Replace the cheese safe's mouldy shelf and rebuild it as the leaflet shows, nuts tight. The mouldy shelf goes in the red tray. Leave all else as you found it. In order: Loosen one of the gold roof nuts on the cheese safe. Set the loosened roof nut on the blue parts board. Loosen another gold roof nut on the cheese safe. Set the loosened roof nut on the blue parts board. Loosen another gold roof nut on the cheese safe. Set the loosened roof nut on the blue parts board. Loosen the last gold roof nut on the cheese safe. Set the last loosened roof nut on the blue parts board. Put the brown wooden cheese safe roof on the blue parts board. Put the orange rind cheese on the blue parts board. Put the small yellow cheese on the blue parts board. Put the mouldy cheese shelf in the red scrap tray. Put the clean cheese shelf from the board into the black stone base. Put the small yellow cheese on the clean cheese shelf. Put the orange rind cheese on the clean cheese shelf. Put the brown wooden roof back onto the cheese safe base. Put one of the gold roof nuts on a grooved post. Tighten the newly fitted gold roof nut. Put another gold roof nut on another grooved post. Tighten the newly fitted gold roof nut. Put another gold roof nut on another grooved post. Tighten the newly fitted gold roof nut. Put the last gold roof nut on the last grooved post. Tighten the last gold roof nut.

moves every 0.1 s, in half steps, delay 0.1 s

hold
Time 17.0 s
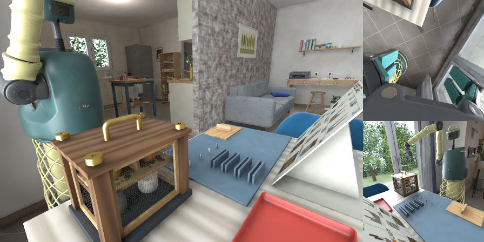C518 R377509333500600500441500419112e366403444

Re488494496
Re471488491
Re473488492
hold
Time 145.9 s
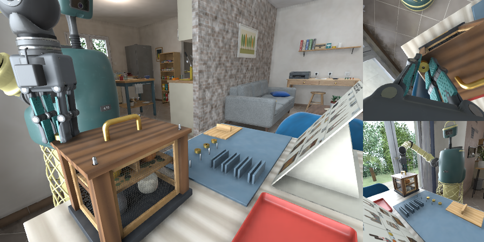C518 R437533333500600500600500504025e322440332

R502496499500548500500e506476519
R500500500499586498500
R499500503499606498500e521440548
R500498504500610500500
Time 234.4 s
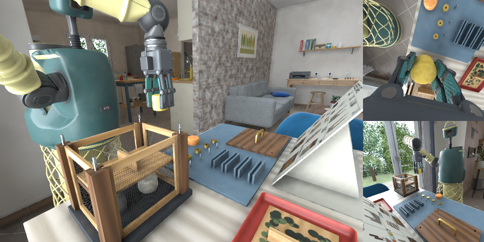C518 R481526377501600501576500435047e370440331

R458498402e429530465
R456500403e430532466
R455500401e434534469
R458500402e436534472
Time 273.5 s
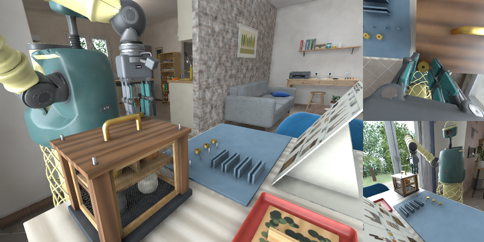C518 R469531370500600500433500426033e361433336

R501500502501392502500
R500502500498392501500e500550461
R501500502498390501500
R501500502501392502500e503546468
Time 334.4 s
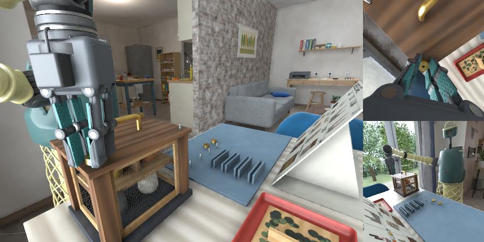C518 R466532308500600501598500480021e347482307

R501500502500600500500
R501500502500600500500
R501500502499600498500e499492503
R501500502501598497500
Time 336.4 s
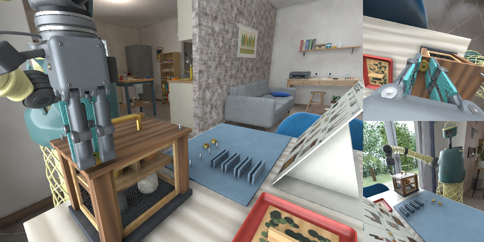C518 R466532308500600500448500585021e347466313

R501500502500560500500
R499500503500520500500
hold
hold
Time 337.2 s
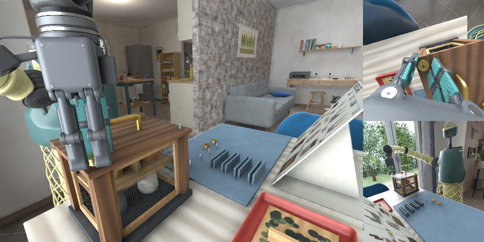C518 R466532308500600500464500593033e347465314

R498500501500426500500e496518493
R501498502500406500500
R501498502498398501500e499520491
R500498500498396501500
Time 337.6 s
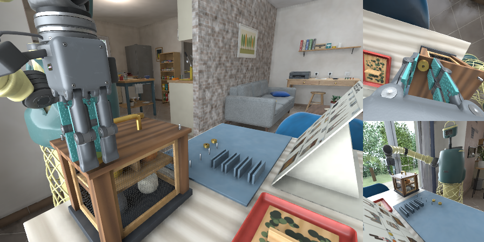C518 R466532308500600500414500552033e346469312

R500500500498396501500e499520491
R501498502500396500500
R501500502499396503500e500518493
R501500502499394503500
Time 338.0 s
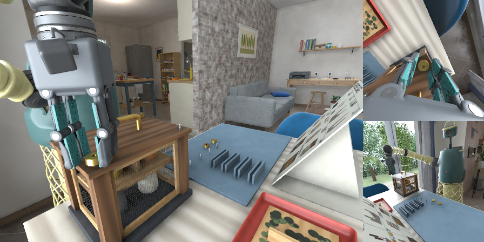C518 R466532308500600500403500475033e346472310

R501500502499396503500e501516495
R501498502500400500500
R500500500500402500500
R498500501498402501500e501516495
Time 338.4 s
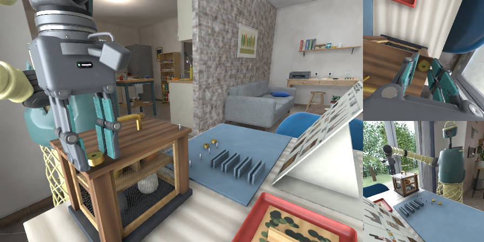C518 R466532308500600500448500415033e346475310

R499500503498400501500
R501500502500400500500
R501498502500400500500e504514495
R501498502498400501500
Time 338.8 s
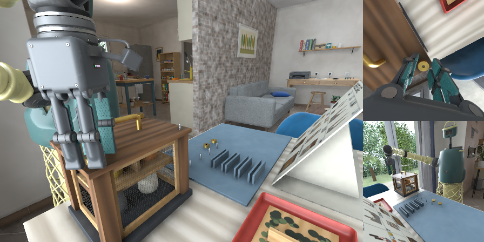C518 R466532308500600500512500401033e346477309

R500500500498400501500e502512496
R501498502498400501500
R501500502499402503500e502512496
R501498502498400501500
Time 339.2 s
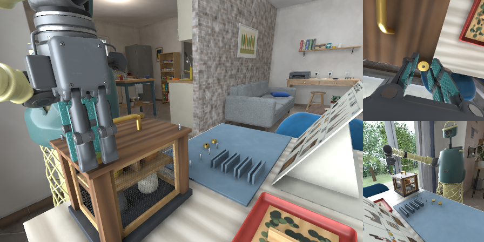C518 R466532308500600500583500444033e347481308

R500500500500402500500e500514496
R498500501500400500500
R499500503498400501500
R499498503498400501500e501510497
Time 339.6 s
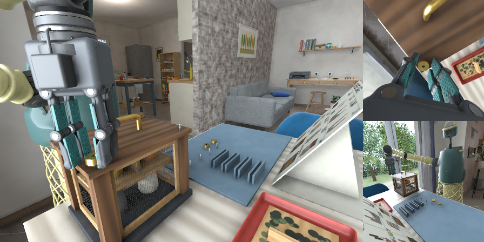C518 R466532308500600500599500516033e346483307

R501498502499400503500
R500500500499408503500e502512496
R501500502500444500500
R501498502500480500500
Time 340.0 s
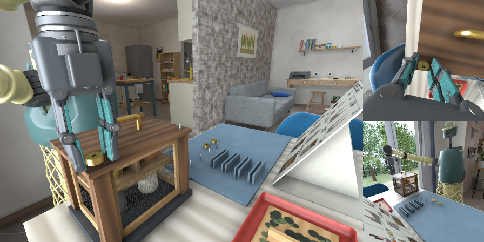C518 R466532308500600500572500569033e347485307

hold
hold
R498500501500502500479
R498500501500510500500
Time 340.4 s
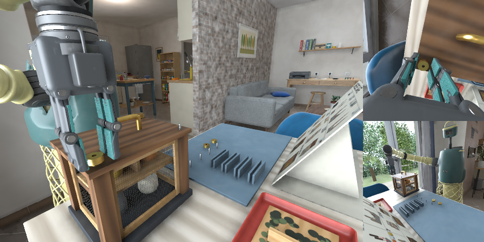C518 R466532308500600500570500572033e347485306

R501500502500540500500
R501498502499570498500
R501498502499586498500e497496502
R501498502502596499500
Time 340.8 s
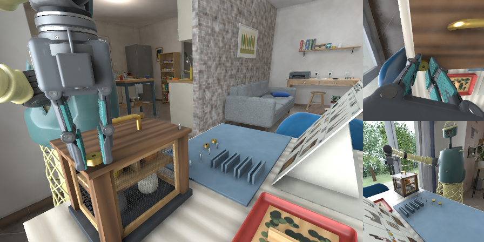C518 R466532308500600500594500533021e347484307

R501498502502598499500
R501498502499600498500e501492502
R501498502499600498500
R501498502501600497500
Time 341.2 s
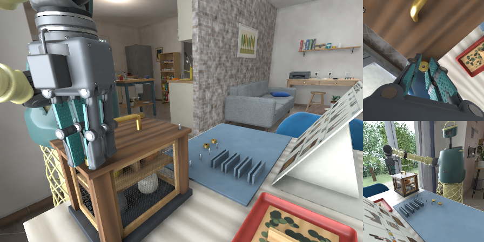C518 R466532308500600500595500468021e347482307

R501498502501598497500e497492502
R501498502501598497500
R501498502501600497500
R501498502500600500500e500490504
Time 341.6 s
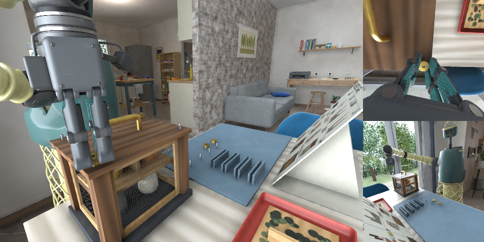C518 R466532308500600500538500408021e346479308

R501498502500600500500
R501498502500600500500e499490503
R501498502501600497500
R501498502501600497500
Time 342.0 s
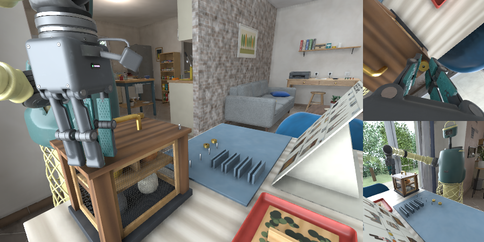C518 R466532308500600500464500407021e346476309

R501498502500600500500e500488504
R501498502500598500500
R501498502502598499500e500488504
R501498502501600497500
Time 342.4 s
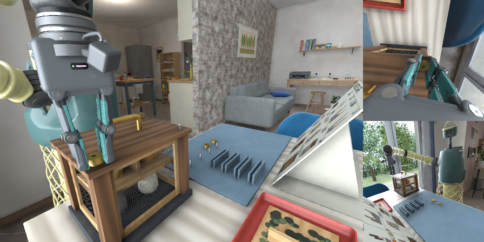C518 R466532308500600500410500457021e346473310

R501498502501602497500e499486505
R501498502500588500500
R501498502500550500500
hold
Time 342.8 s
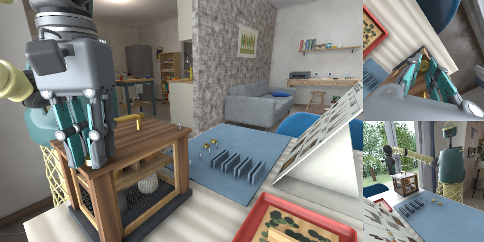C518 R466532308499600500401499513021e346471311

hold
R501498502502544499500e498498501
R501498502501588497500
R501498502499602498500e500484507
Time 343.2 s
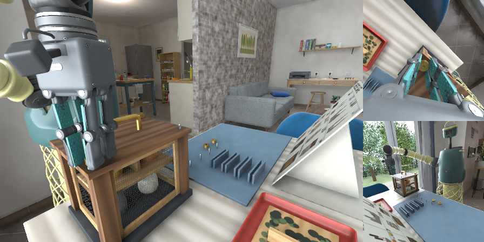C518 R466532308500600500411500546021e346469312

R501498502500604500500
R501498502502606499500e502482508
R501498502499600498500
R501498502499564498500
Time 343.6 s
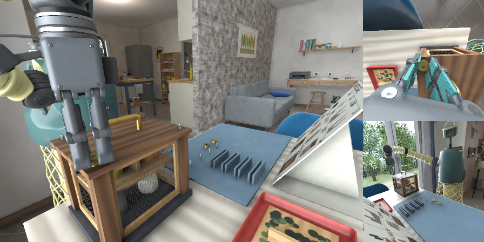C518 R466532308500600500466500594023e347465314

R501498502500526500500
hold
hold
R501498502500498500514
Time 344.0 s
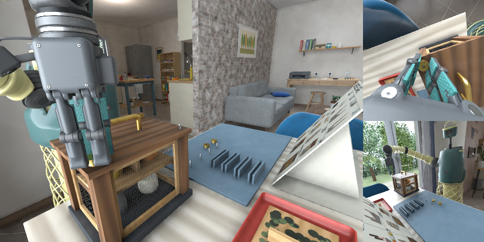C518 R466532308500600500477500597022e347464314

hold
hold
R498500501
R498496501e496506498
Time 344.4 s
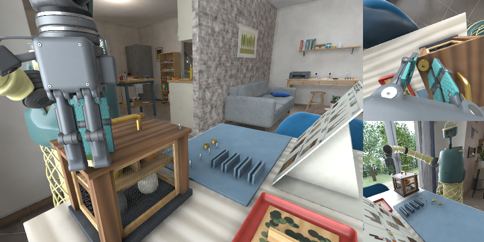C518 R466532308500600500477500597036e347464314

R499470503e498498501
R503446505500496500500e500484507
R515440531500478500500e513478511
R528452558498454501500e528478512
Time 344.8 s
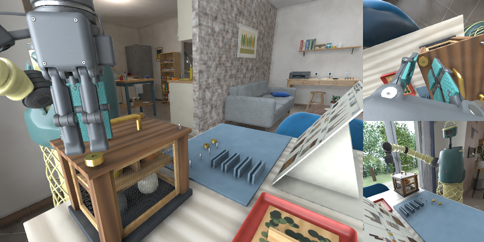C518 R467523310500600500470500595036e347461315

R542474577498436501500e543482510
R548494588501426502500e551488508
R550500596501420502500e556490509
R550500596500420500500e559492510
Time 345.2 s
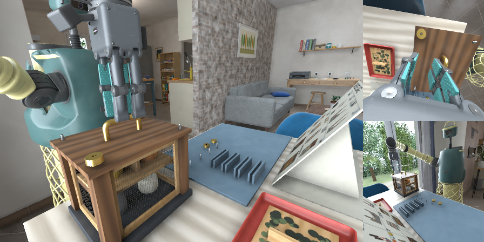C518 R477520328499600500425500566036e358458318

R550500596500420500500e562494511
R551500593500420500500e564494514
R552500595500420500500e566498515
R550502596500420500500e569502516
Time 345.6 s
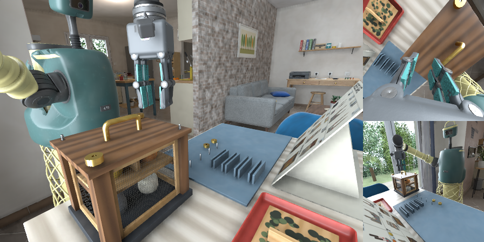C518 R487520346500600499402500518036e368457320

R549504594501420502500e570502518
R549508594503418501500e574506520
R550520591502416499500e574512520
R548534588500414500500e573520518
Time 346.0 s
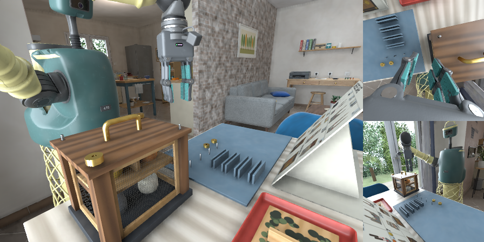C518 R499521367500600500410500457036e384457324

R544546581500416500500e574528517
R542558577500418500500e571536515
R539566572500420500500e568540514
R537570569500420500500e566544515
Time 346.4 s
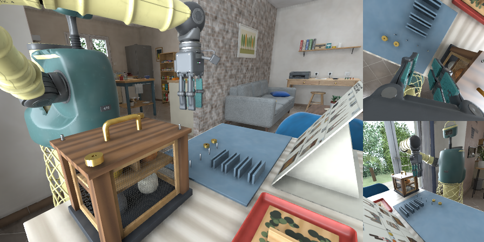C518 R509534387500600499460499408036e405465329

R537572569500420500500e566544518
R537572569500420500500e567548521
R537570569500420500500e567550524
R536572567502422499500e563550526
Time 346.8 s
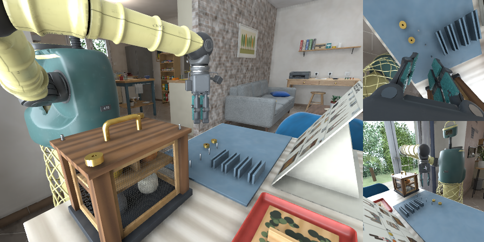C518 R518550402500600499521500402036e420475334

R534576563502426499500e559552526
R529574555500436500500e554550527
R519566533500460500500e538542518
R507554512501484497500e516530504
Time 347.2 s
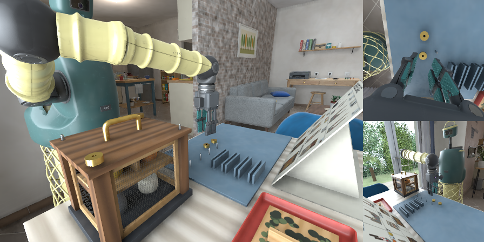C518 R524566413499600500562501422036e432486340

R499532503501496497500
hold
hold
hold
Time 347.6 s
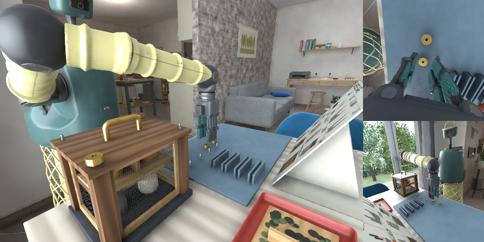C518 R524570414500600500564500423036e433487340

hold
hold
hold
R499518498
R495534496
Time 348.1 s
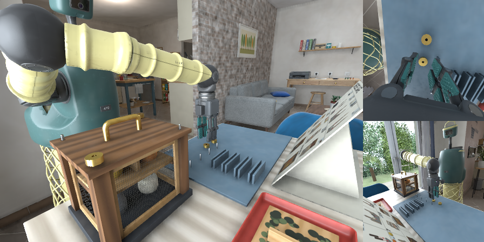C518 R524570413500600500564500423036e433488339

R496538498e502518496
R499528498e502518496
R500516500e504514500
R500508500
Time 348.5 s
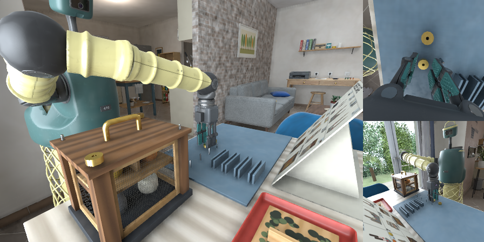C518 R523577413500600500564500423036e433491339

hold
hold
hold
R501500502500500500476
hold
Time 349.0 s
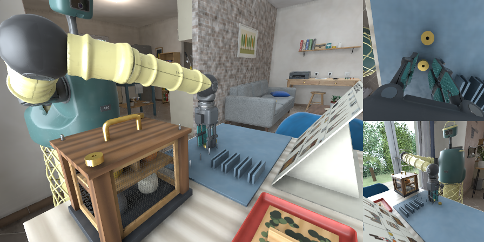C518 R523578413500600500564500423036e433492339

hold
hold
hold
hold
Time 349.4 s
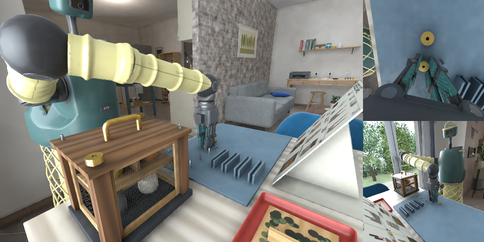C518 R523578413500600500564500423021e433492339

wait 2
R497468499
R495436496500496500500e487468498
R482414485500486500500e471464486
R468412472498474501500e457462476
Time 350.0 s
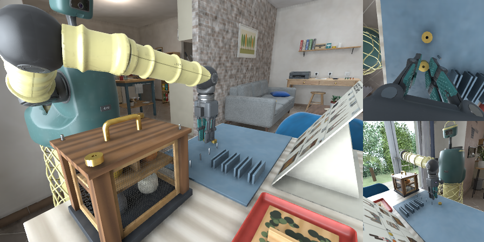C518 R522567411500600500567500426021e430486337

R455412461498462501500e443466466
R445416453499454503500e435472459
R442420450499452503500e430476459
R443422449499454503500e430478462
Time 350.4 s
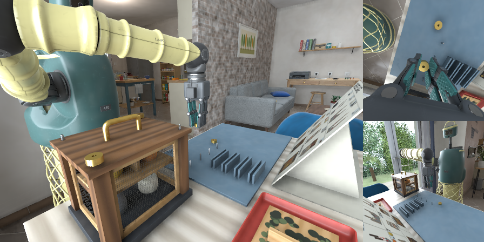C518 R511548402501600500587499451021e416479329

R443420449499452503500e432482465
R442420448499450503500e430482466
R441424446499452503500e431488468
R439430445498452501500e429492469
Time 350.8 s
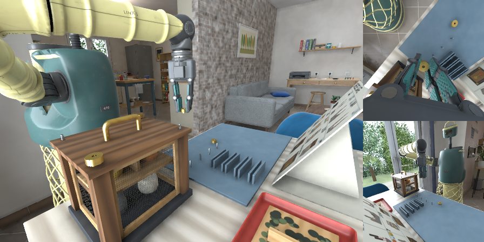C518 R498531390500600500599500485021e400476321

R434440441498450501500e424500468
R427452436499448503500e418508466
R423468429499448503500e413518465
R421482426499450503500e408524465
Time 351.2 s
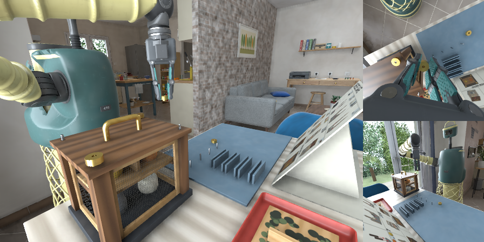C518 R482520376501600500597499524021e381478314

R419494427499452503500e406528469
R419498427498452501500e402536471
R419500427498452501500e403538475
R418502425499452503500e403538479
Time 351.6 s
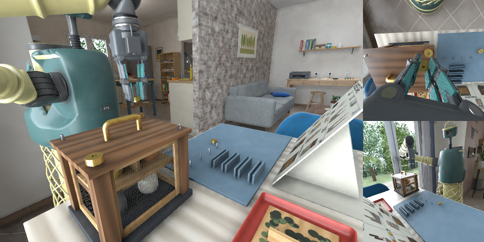C518 R465519360501600500582499557021e359485307

R418502425498452504500e403540484
R419500427498452504500
R420500428499452503500
R424500431498454501500
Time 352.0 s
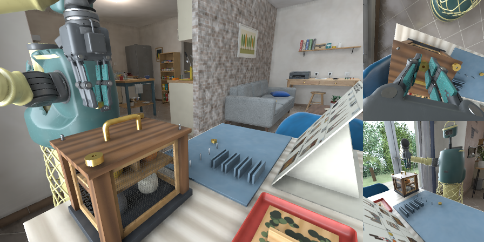C518 R447519344500600500557499582021e338493305

R435500443498462501500
R453500458499472503500
R475502477499484503500
hold
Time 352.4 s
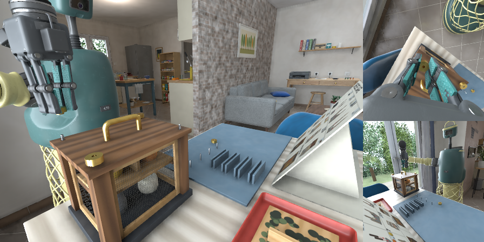C518 R436519335500600500538499593021e325497306

hold
hold
hold
hold
hold
